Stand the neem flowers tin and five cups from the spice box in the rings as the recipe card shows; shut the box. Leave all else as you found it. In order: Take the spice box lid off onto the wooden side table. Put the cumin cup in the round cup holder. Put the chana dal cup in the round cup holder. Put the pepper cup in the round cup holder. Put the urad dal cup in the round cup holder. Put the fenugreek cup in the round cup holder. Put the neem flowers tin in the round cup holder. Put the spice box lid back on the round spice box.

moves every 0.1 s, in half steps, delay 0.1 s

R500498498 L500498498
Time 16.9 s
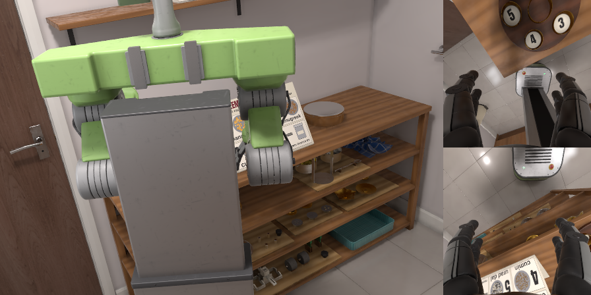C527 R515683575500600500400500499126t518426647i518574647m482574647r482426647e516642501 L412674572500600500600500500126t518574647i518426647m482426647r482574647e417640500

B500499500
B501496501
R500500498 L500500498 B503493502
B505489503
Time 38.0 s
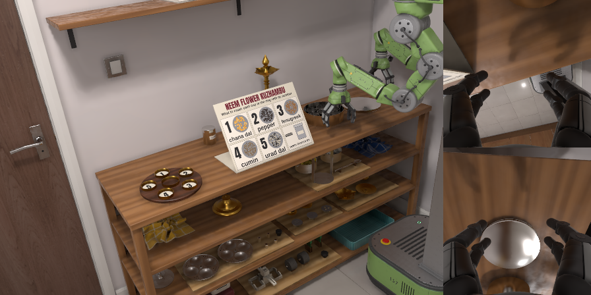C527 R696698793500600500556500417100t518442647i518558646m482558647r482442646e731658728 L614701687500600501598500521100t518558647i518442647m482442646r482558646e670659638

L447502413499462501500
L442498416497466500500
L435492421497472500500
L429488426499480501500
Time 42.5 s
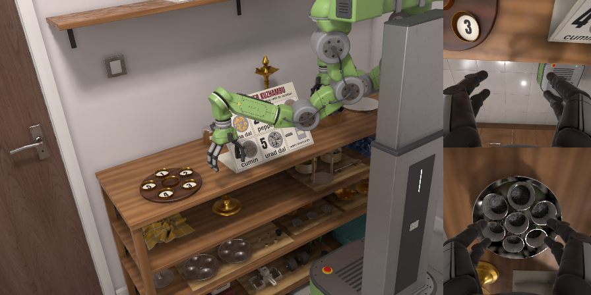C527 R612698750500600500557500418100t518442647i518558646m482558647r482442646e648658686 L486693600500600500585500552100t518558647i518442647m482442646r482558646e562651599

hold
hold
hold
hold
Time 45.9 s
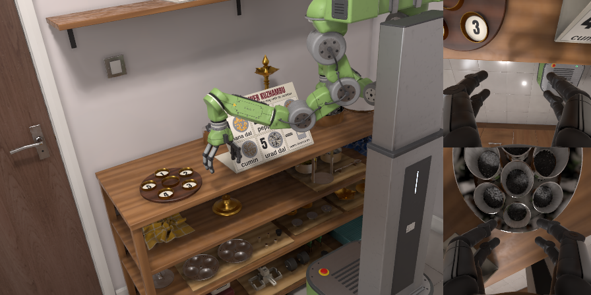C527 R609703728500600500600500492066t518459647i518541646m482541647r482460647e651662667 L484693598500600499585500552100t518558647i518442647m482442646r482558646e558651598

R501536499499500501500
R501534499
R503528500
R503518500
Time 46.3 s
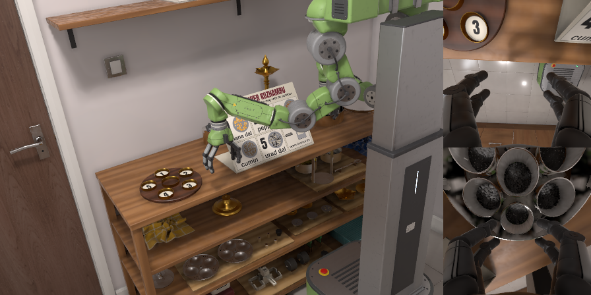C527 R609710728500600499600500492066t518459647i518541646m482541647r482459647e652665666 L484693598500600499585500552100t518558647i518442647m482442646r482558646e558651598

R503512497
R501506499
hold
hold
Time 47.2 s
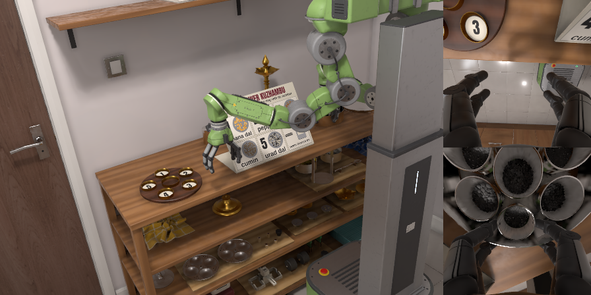C527 R609713728500600500600500492054t518464647i518534647m482541647r482460647e652666666 L484693598500600499585500552100t518558647i518442647m482442646r482558646e558651598

Rt500507500i500489500
Rt500510499i500489499
Rt500512498
Rt500514497
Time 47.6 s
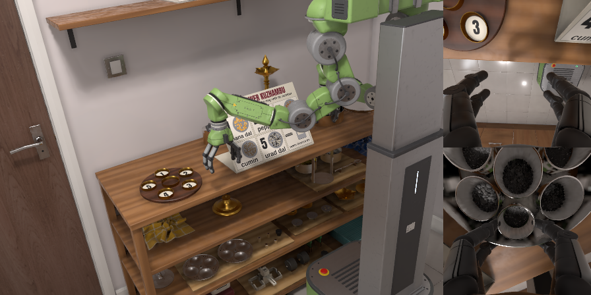C527 R609713728500600500600500492052t518465647i518533648m482541647r482460647e652666666 L484693598500600499585500552100t518558647i518442647m482442646r482558646e558651598

Rt500515496
hold
hold
R504478499
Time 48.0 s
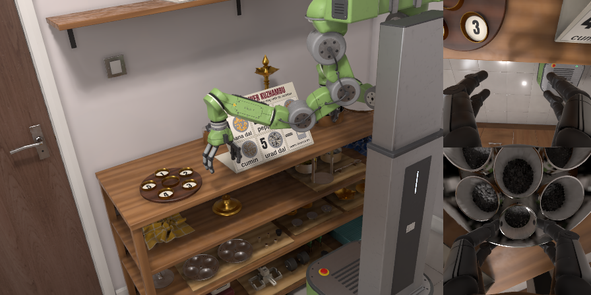C527 R609713728500600500600500492051t518469646i518536648m482541647r482460647e652666666 L484693598500600499585500552100t518558647i518442647m482442646r482558646e558651598

R503452500
R501426499500496500500
R500414492500492500500
R497428460500488500500
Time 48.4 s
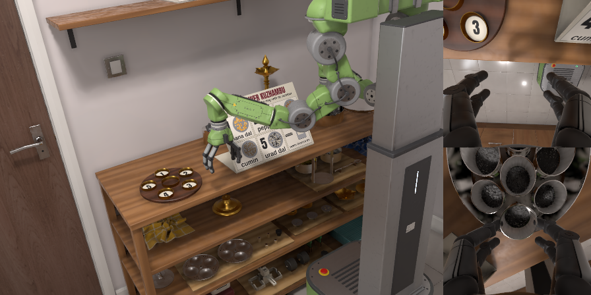C527 R609702727500600500600500494051t518469646i518536648m482541647r482459647e651663667 L484693598500600499585500552100t518558647i518442647m482442646r482558646e558651598

R493452427499486499500
R493476404499484499500
R492492394499484499500
R489500391499484499500
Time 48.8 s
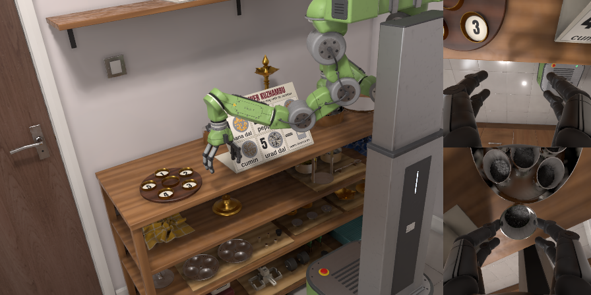C527 R607693711500600500600500504051t518469646i518536648m482541647r482459647e655658659 L484693598500600499585500552100t518558647i518442647m482442646r482558646e558651598

R489500391497484500500
R489502391497482500500
R486502394497482500500
R473500396497484500500
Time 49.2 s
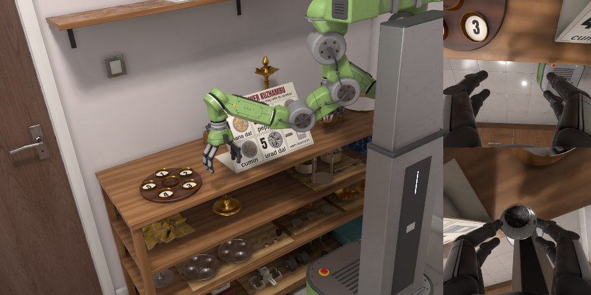C527 R604693688500600500599500517051t518469646i518536648m482541647r482459647e663658649 L484693598500600499585500552100t518558647i518442647m482442646r482558646e558651598

R461500400499484501500
R454500410499484501500
R454502419497484500500
R461500434497486500500
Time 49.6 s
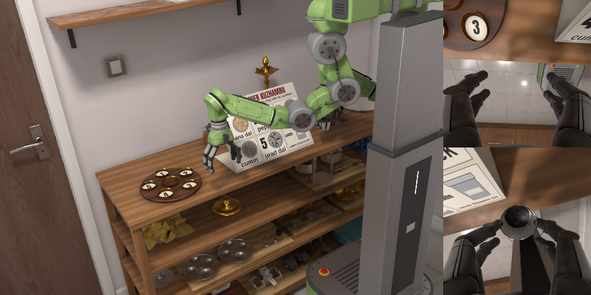C527 R596693668500600501596500528051t518469646i518536648m482541647r482459647e665658648 L484693598500600499585500552100t518558647i518442647m482442646r482558646e558651598

R474500452499490501500
R487498473
Re508458497
Re510458498
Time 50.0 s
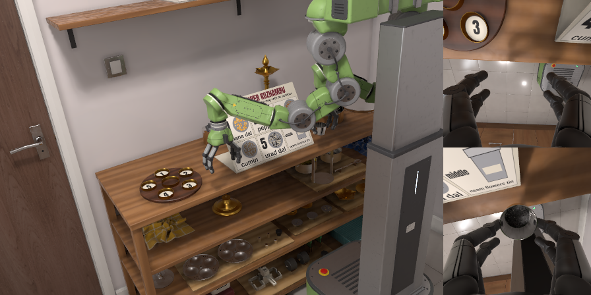C527 R590693660500600500594500534051t518469646i518536648m482541647r482459647e661658648 L483693598500600499585500552100t518558647i518442647m482442646r482558646e558651598

Re511458497
hold
hold
hold
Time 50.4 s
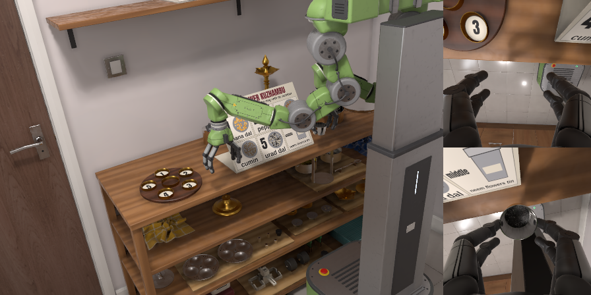C527 R590693660500600500594500534051t518469646i518536648m482541647r482459647e661659648 L484693598500600499585500552100t518558647i518442647m482442646r482558646e558651598

B500503500
B500509500
B501515500
B501521500
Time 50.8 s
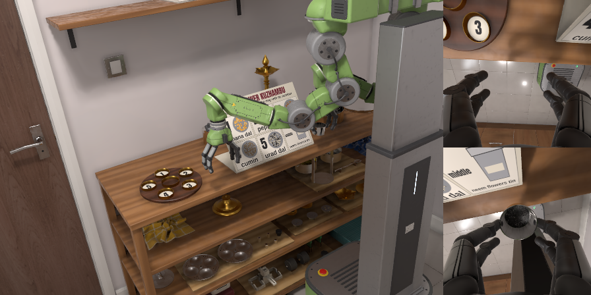C527 R589693659499600500594501534051t518469646i518536648m482541647r482459647e660659647 L482692597499600499585501552100t518558647i518442647m482442646r482558646e557651597

B501528501
B501534501
B501539501
B501543501
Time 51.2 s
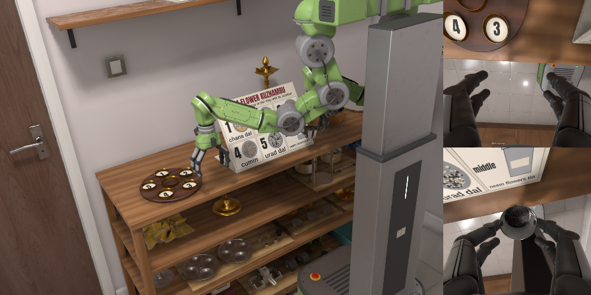C527 R577693652500600500594500534051t518469646i518536648m482541647r482459647e650659642 L471693591500600499585501552100t518558647i518442647m482442646r482558646e547651591

B501548501
B501552501
B501555501
B502558501
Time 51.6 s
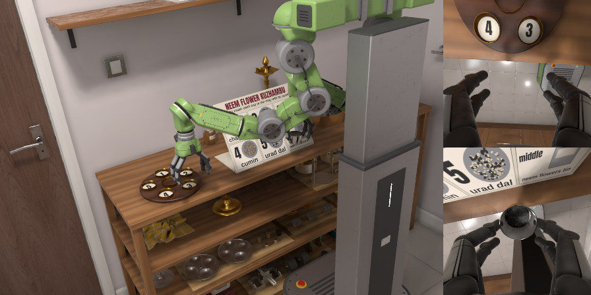C527 R559693642500600500594500534051t518469646i518536648m482541647r482459647e632659632 L452693580500600499585501553100t518558647i518442647m482442646r482558646e529651581

B502560501
B502562502
B501563502
B501564501
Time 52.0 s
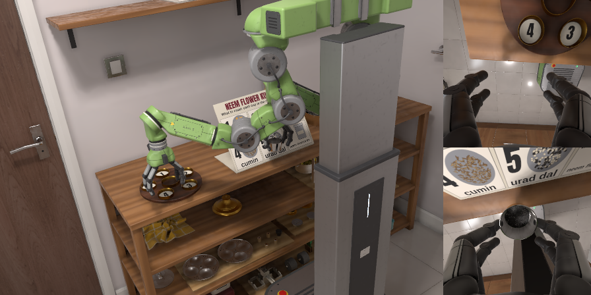C527 R535693629500600500594500535051t518469646i518536648m482541647r482459647e609659620 L429693566500600499585500553100t518558647i518442647m482442646r482558646e506651568

B502563501
B502562501
B501561501
B501559501
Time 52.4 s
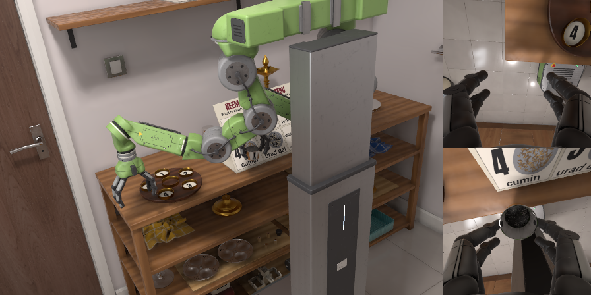C527 R511693615500600500594500535051t518469646i518536648m482541647r482459647e585659606 L405693552500600500585500553100t518558647i518442647m482442646r482558646e483651554

B502556502
B502552502
B501548501
B501544500
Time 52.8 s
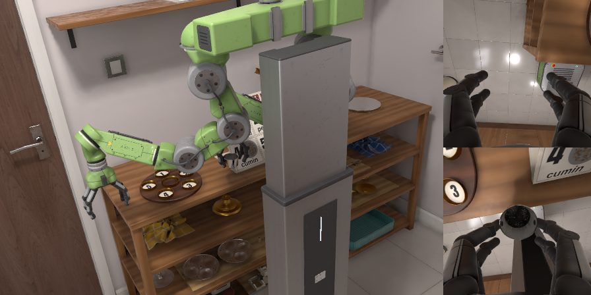C527 R490693603500600500593500535051t518469646i518536648m482541647r482459647e564659594 L385693539500600500584500554100t518558647i518442647m482442646r482558646e462651542

B501540501
B501534501
B501528501
B501522500
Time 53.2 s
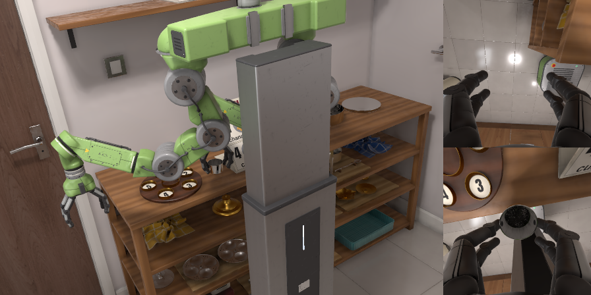C527 R476693594500600500593500536051t518469646i518536648m482541647r482459647e549659585 L370693531500600500584500554100t518558647i518442647m482442646r482558646e447651533

B500516500
R504500501 B500509500
hold
hold
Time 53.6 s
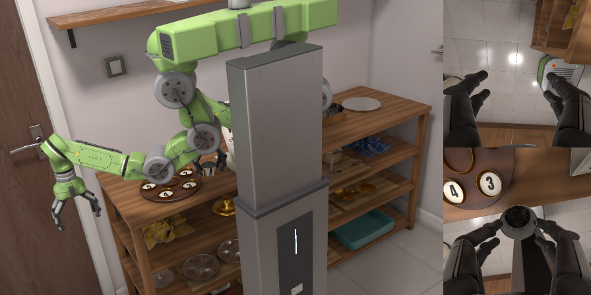C527 R471693591500600500593500536051t518469646i518536648m482541647r482459647e543659582 L365693528500600500584500554100t518558647i518442647m482442646r482558646e440651529

hold
hold
hold
R497500497
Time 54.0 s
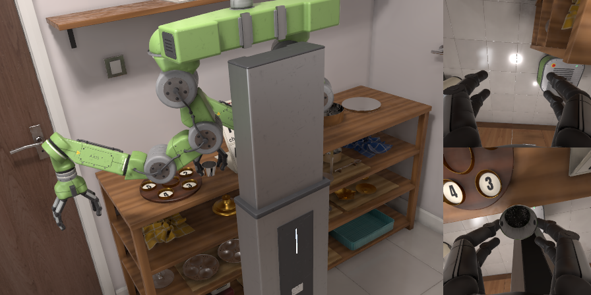C527 R471693592500600500593500536051t518469646i518536648m482541647r482459647e542659582 L366693528500600499584501554100t518558647i518442647m482442646r482558646e440651529

R483500497500502500500
R465498496
R445498493500504500500e446490505
R428498490500506500500e435482505 Le500500500
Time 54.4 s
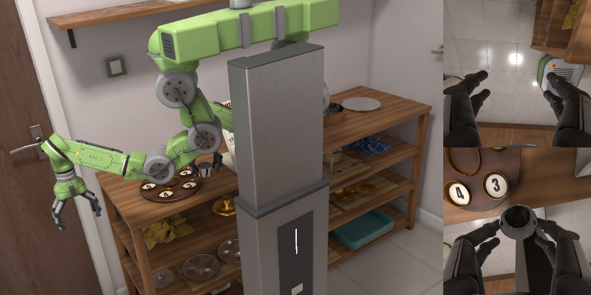C527 R465693591500600500594500535051t518469646i518536648m482541647r482459647e538659582 L366693528500600499584500554100t518558647i518442647m482442646r482558646e440651529

R418498488e428478504 Le500504500
R412498488500504503500
R412500488500506503500
R415504488500506503500
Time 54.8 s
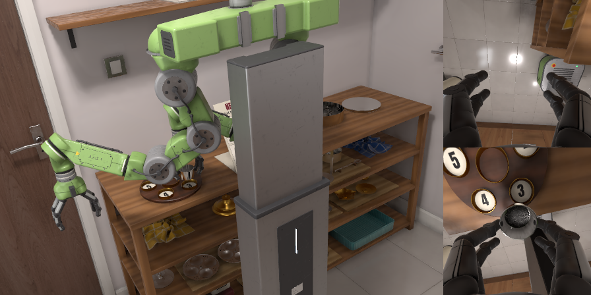C527 R447693589501600500595499531051t518469646i518536648m482541647r482459647e522654583 L366693528500600499584501554100t518558647i518442647m482442646r482558646e440651529

R424508488500506503500
R435508491500506503500
R452508494
R469506494501504504500
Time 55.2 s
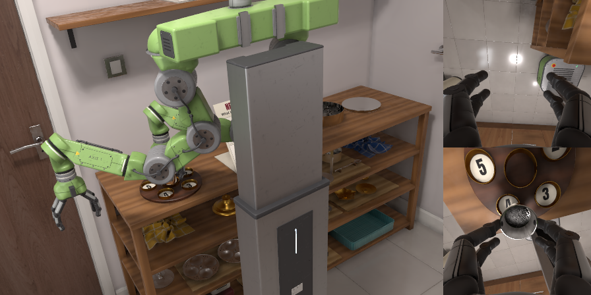C527 R431695586502600500596499527051t518469646i518536648m482541647r482459647e506652583 L366693528500600499584501554100t518558647i518442647m482442646r482558646e440651529

R487502496
R499498499
hold
hold
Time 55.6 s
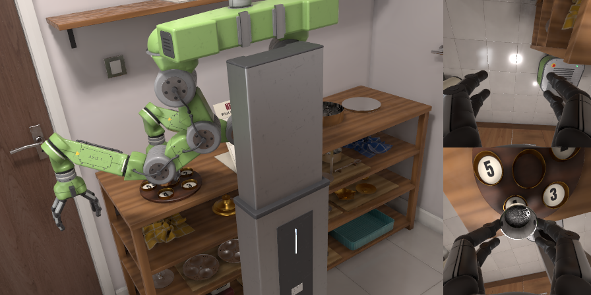C527 R428696586500600500597500526051t518469646i518536648m482541647r482459647e503652583 L366693528500600499584500554100t518558647i518442647m482442646r482558646e440651529

hold
hold
R497514503
R491528506
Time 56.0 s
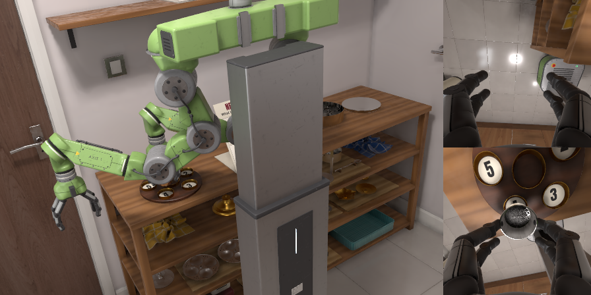C527 R428696586500600500597500526051t518469646i518536648m482541647r482459647e503652583 L366693528500600499584500554100t518558647i518442647m482442646r482558646e440651529

R491540506
R496544504499500501500
R501542501
R503532500
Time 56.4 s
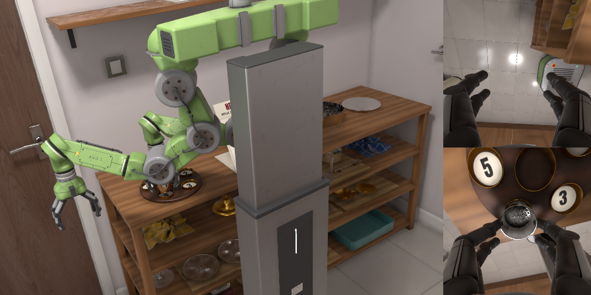C527 R426706587500600500597500526051t518469646i518536648m482541647r482459647e502654583 L366693528500600499584500554100t518558647i518442647m482442646r482558646e440651529

R503524500
R503516500
R503506500500500500500
hold
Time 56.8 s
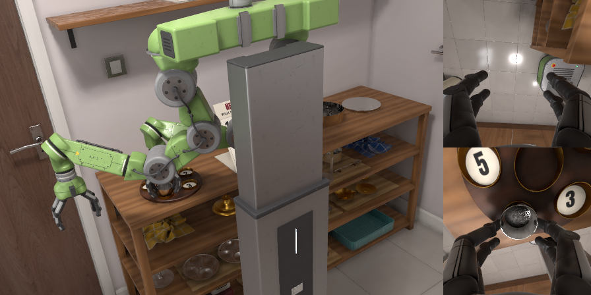C527 R426710587500600500597500526051t518470646i518537648m482541647r482459647e503656584 L366693528500600499584500554100t518558647i518442647m482442646r482558646e440651529

R503500500
hold
hold
hold
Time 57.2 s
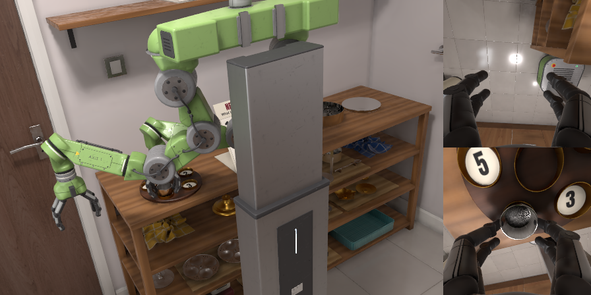C527 R426710587500600500597500526051t518470646i518537648m482541647r482459647e502656584 L366693528500600499584500554100t518558647i518442647m482442646r482558646e440651529

Rt500498501i500489499
Rt500499500i500496500
Ri500501500
Rt500501499i500503500m500502500r500498500
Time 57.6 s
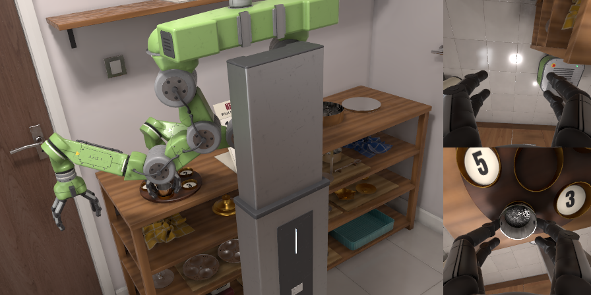C527 R426711587500600500597500526053t518467646i518536648m482541647r482459647e502656584 L366693528500600499584500554100t518558647i518442647m482442646r482558646e440651529

Rt500500499i500503500m500503500r500497500
Rt500498500i500503500m500504500r500496500
R503492497t500496500i500504500m500504500r500496500
R503484497t500494501m500502500r500498500
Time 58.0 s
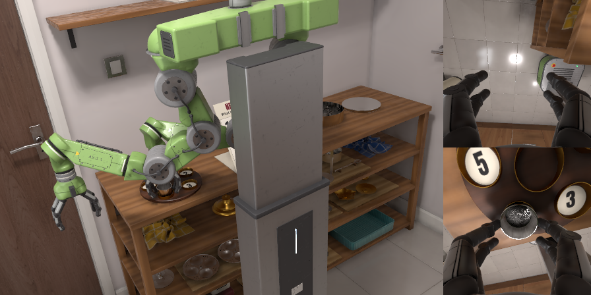C527 R426710587500600500597500526057t518467646i518540648m482544647r482456647e502656584 L366693528500600499584500554100t518558647i518442647m482442646r482558646e440651529

R503468500t500494501i500501499m500499500r500501500
R504450501m500497500r500503500
R514432500500504500500t500497500i500499499m500496500r500504500
R531424503500508500500
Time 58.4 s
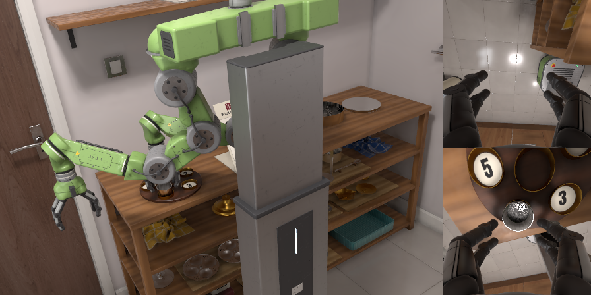C527 R426702587500600500597500525065t518460647i518541648m482543647r482457647e502654584 L366693528500600499584500554100t518558647i518442647m482442646r482558646e440651529

R565448506501512499500t500499500i500500499
R596478509500516497500
R613496512500518497500
R614500514500516497500
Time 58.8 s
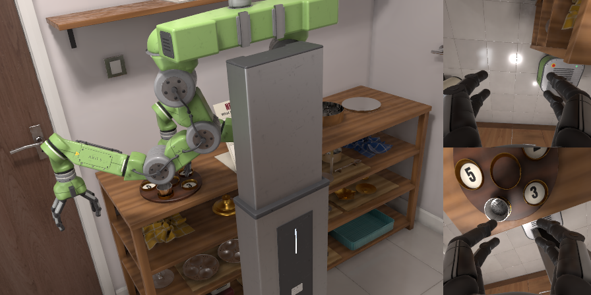C527 R441693589499600500599501516066t518459647i518541647m482541647r482459647e512654584 L366693528500600500584500554100t518558647i518442647m482442646r482558646e440651529

R607502512500516497500
R596502509500516497500
R578502508500514497500
R558502505500512497500
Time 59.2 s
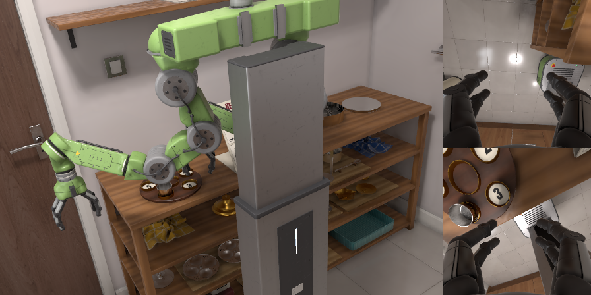C527 R463693591499600500600501504066t518459647i518541647m482541647r482459647e533657583 L366693528500600499584500554100t518558647i518442647m482442646r482558646e440651529

R532502504
R513502502
hold
hold
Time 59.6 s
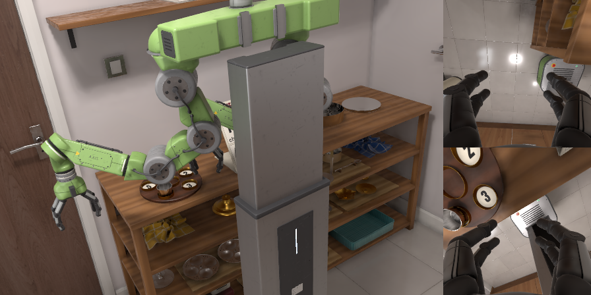C527 R469693592500600500600500500066t518459647i518541647m482541647r482459647e540657582 L366693528500600499584500554100t518558647i518442647m482442646r482558646e440651529

hold
hold
B500496500
B500489500
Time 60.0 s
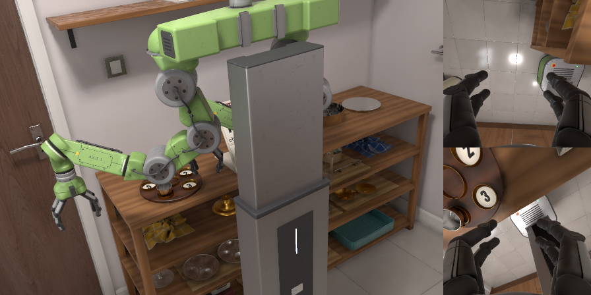C527 R469693592500600500600500500066t518459647i518541647m482541647r482459647e540657582 L366693528500600499584500554100t518558647i518442647m482442646r482558646e440651529

B499480500
B499472500
B499465499
R507498501 B498458499
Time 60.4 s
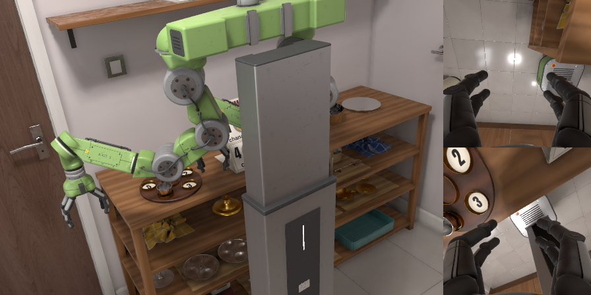C527 R477693597500600500600500500066t518459647i518541647m482541647r482459647e547657586 L374693533500600500584500554100t518558647i518442647m482442646r482558646e447651533

B498452500
B498446500
B498441499
B497437499
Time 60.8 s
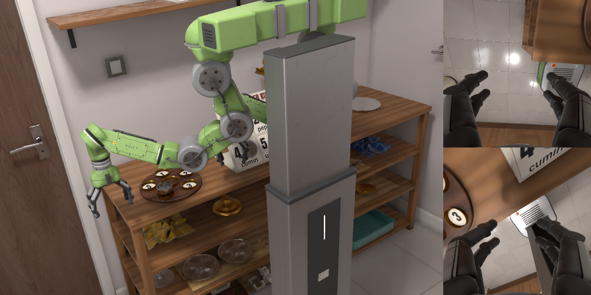C527 R496693607500600500600500500066t518459647i518541647m482541647r482459647e565657596 L393693544500600500584500554100t518558647i518442647m482442646r482558646e465651543

B497434499
B497431499
B497429499
B497428500
